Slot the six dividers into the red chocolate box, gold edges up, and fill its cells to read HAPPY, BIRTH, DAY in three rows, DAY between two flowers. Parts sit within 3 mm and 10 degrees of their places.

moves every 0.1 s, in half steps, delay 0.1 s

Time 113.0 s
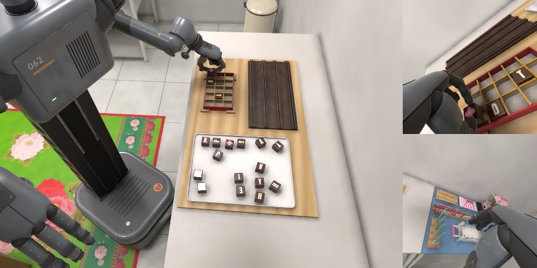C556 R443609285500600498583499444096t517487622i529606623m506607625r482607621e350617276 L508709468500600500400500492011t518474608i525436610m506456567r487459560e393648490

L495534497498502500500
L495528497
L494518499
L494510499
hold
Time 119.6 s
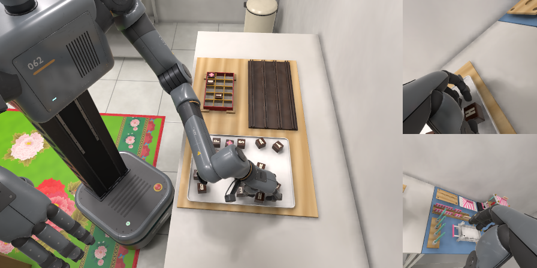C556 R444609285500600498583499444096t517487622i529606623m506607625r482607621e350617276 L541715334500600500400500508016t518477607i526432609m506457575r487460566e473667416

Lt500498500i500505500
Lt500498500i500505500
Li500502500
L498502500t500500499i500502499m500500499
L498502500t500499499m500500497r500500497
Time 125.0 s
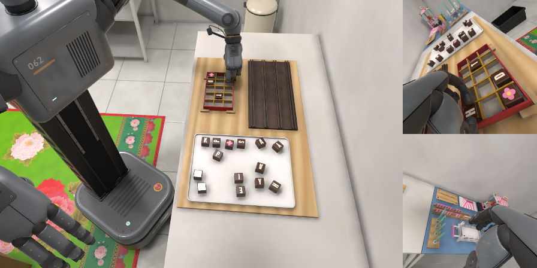C556 R444609285500600498583499444096t517487622i529606623m506607625r482607621e350617277 L526715465501600502491498600011t517474608i525436609m506456568r487459561e443631508

Li500503499m500500499r500500499
Lt500499500i500501500m500500499
Lt500501500i500499500m500500501r500500501
Lt500502500m500500501r500500501
L494494499t500503500i500497500
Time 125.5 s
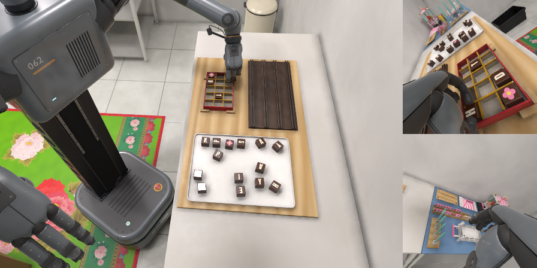C556 R444609285500600498583499444096t517487622i529606623m506607625r482607621e350617277 L526715465501600502491498600012t517475608i526435609m506456568r487459561e443631508

L493486497t500506500i501492500m500500503r500501502
L494474489500496500500t500504500m500500505r500501504
L491466477500492500500m500500505r500501504
L487474450500482500500r500500503
L483486422500472500500m500500502r500500502
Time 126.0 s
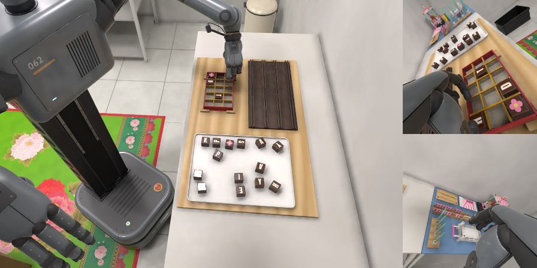C556 R444609285500600498583499444096t517487622i529606623m506607625r482607621e350617277 L525709460500600502484498599021t517480608i526428609m506457573r487460565e441628509

L479496406500466498500
L478500398500464498500r500500501
L477502395500462498500
L476502393500462498500
L476504393498462498500
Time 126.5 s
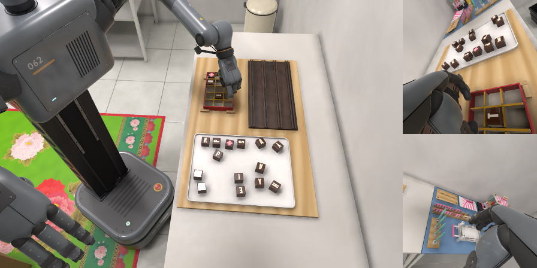C556 R443609285500600498583499444096t517487622i529606623m506607625r482607621e350617277 L520708433500600502453498588021t517480608i526427609m506457574r487460567e442630508

L476504393498462498500
L477502395500462498500
L478502392500462498500
L478502392500462498500
L479504394500462498500
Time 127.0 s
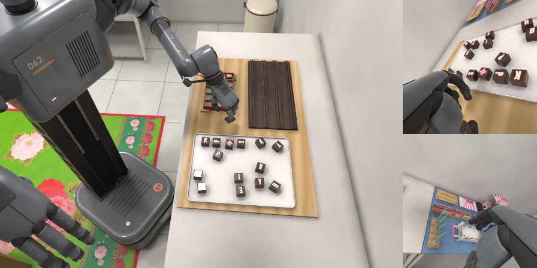C556 R443609285500600498583499444096t517487622i529606623m506607625r482607621e350617276 L515708404499600501425499566021t517480608i526427609m506457574r487460567e441659492

L477504395500462498500
L477504397500464498500
L478504402500466498500
L481506416500470498500
L487510443500480498500
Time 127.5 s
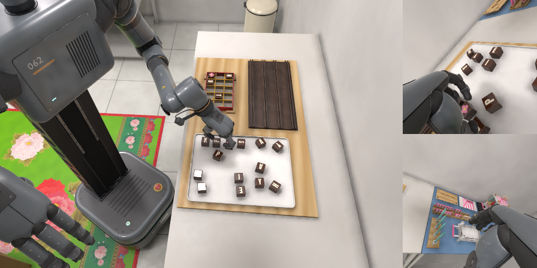C556 R443609284500600498583499444096t517487622i529606623m506607625r482607621e350617276 L511708377500600501407500538021t517480608i526427609m506457574r487460567e444677464

L492514471500492500500
L494514491498498500500
L496510499
L496506501500500500500
hold
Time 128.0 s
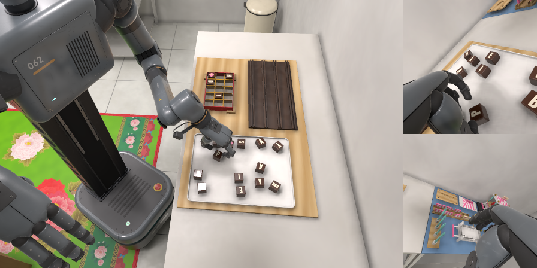C556 R444609285500600498583499444096t517487622i529606623m506607625r482607621e350617277 L510711373500600500406500534021t517480608i526427609m506457574r487460567e444678460

hold
hold
hold
hold
L498502500
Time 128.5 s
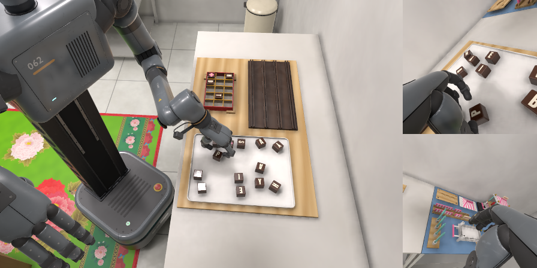C556 R444609285500600498583499444096t517487622i529606623m506607625r482607621e350617276 L510710373500600500406500534021t517480608i526427609m506457574r487460567e444678460

hold
hold
hold
L498504498
L497508497
L497516495
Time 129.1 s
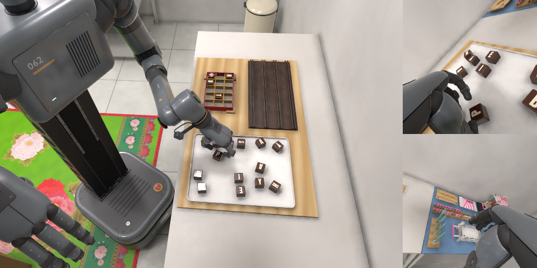C556 R443609285500600498583499444096t517487622i529606623m506607625r482607621e350617277 L510711373500600500406500534021t517480608i526427609m506457574r487460567e444678460

L496520493
L497518495
L498512498
hold
hold
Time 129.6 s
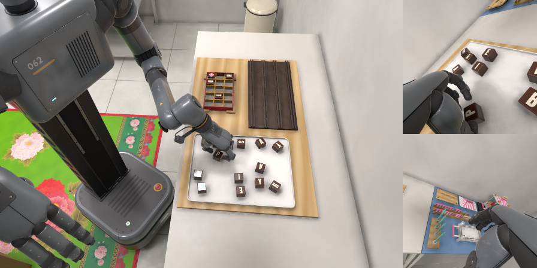C556 R443609285500600498583499444096t517487622i529606623m506607625r482607621e350617277 L511715372500600500406500534021t517480608i526427609m506457574r487460567e443678460

hold
Lt500495500i499506500
hold
Li500506500
Li499506499
Lt500499500i499506500
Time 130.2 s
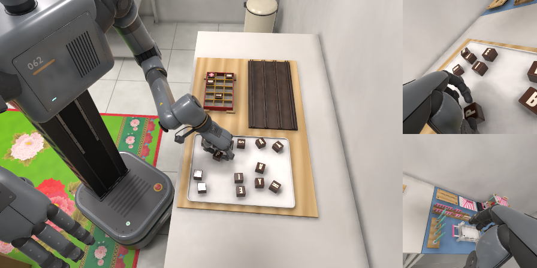C556 R443609285500600498583499444096t517487622i529606623m506607625r482607621e350617277 L511715372500600500406500534012t517475608i526435609m506457574r487460567e443678460

Lt500498500i500505500
Lt500500499i500501499
Lt501498498i500502498m500500498r500500498
L496500499m500500497r500500497
L496492499t500496499i499504499m500500497r500500497
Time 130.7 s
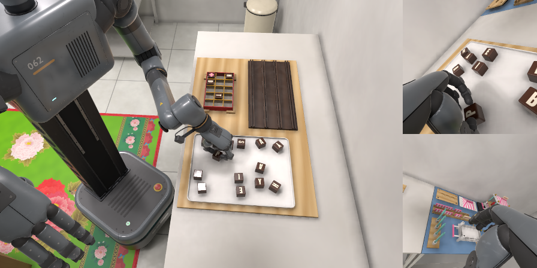C556 R444609285500600498583499444096t517487622i529606623m506607625r482607621e350617277 L510714372500600500406500534012t518475608i525437609m506457573r487460565e443678460

L496478501m500500497r500500497
L497460503t500497499m500500497r500500497
L502458516500508500500i500505498m500500497
L504468538500522500500
L508484566502534500500m500499498r500499499
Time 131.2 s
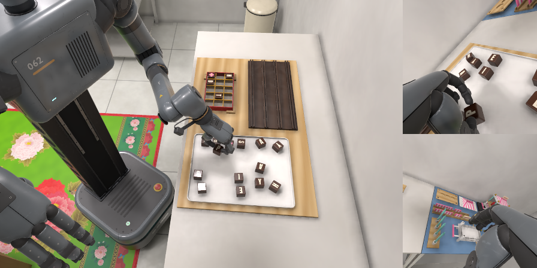C556 R443609284500600498583499444096t517487622i529606623m506607625r482607621e350617277 L512705378500600500410500544011t517474608i525436610m506456568r487460561e444677464

L514494591502544500500
L517500603500552500500e515418624
L517500607500556500500e520400620
L517500607500554502500
L515500605500554502500
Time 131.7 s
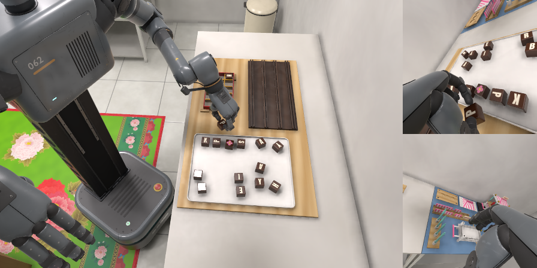C556 R444609285500600498583499444096t517487622i529606623m506607625r482607621e350617276 L517705407500600500441500581012t517474608i525436610m506455567r487459560e445655495

L515500605500554502500
L517500605500554502500e541386544
L518500600500552500500e533422521
L514502593500546500500
L509506570500536502500
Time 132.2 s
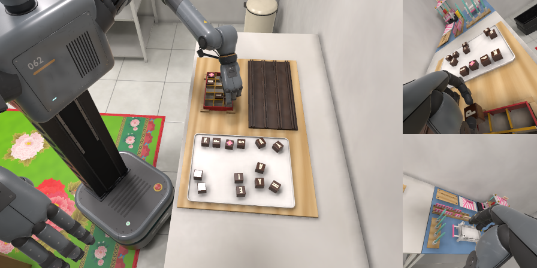C556 R444609285500600498583499444096t517487622i529606623m506607625r482607621e350617277 L522705432501600500481500598012t517474608i525436610m506455567r487459560e449628507

L503512540500522502500
L498514519500510502500
L495510507
L494506501
hold
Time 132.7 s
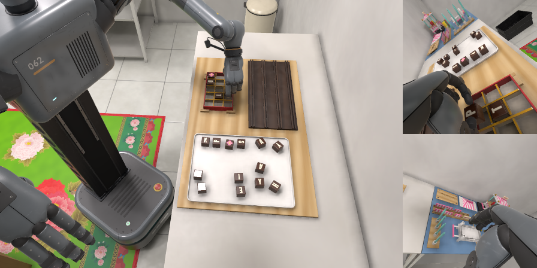C556 R444609285500600498583499444096t517487622i529606623m506607625r482607621e350617276 L523708438500600500491500600012t517474608i525436610m506455567r487459560e449629507

hold
hold
L494506499500500500500
L494514501498500500500
L494524501496500501500
L496532501
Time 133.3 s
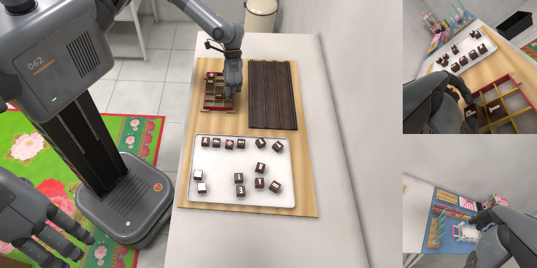C556 R443609285500600498583499444096t517487622i529606623m506607625r482607621e350617276 L523711438499600498491502600012t517474608i525436610m506455567r487459560e449631506

L496528501
L496516501
L496506501
hold
L494500501500500500500
